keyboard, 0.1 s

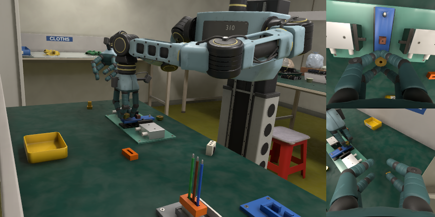R -234 180 1107, -20 59 -78, -97 0 24, 25, tips 19 -21 131, 19 21 131, -19 21 131, -19 -21 131. L -107 268 881, 0 100 0, 56 0 -83, 0, tips 19 5 131, 19 -6 131, -19 -3 129, -19 4 130. Base. Camera 319, 2 27 96, 100 -6 0

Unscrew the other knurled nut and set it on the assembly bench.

L> r3
